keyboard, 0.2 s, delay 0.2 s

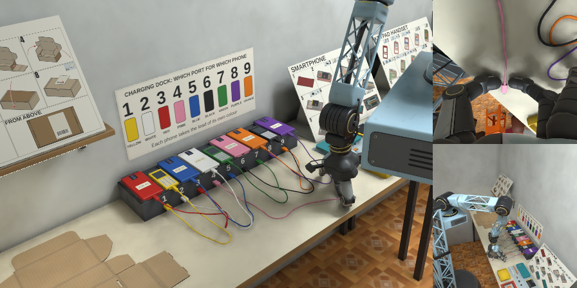R 319 817 1089, 10 99 6, -4 -5 100, 12, tips 0 -19 158, 30 125 157, 0 16 160, -30 125 157. Base. Camera 822, -4 48 88, 100 8 0

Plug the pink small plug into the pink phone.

> x5 thumb 0 3 0 middle 0 -4 0
